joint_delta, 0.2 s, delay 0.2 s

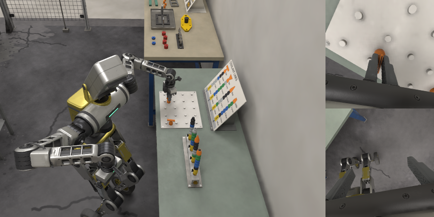R joints -10 121 30 115 -55 92 -143, 334 -315 1094, 0 0 -100, 0 -100 0, 110. L joints 104 132 -116 112 -105 79 41, 137 555 805, 0 0 -100, 84 -54 0, 10. Torso joints 373. Base. Camera 829 -810 2193, -34 63 -70, 86 50 3

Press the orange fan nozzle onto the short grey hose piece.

R500500500500500500500500 L492502524509510516502491 B500500500
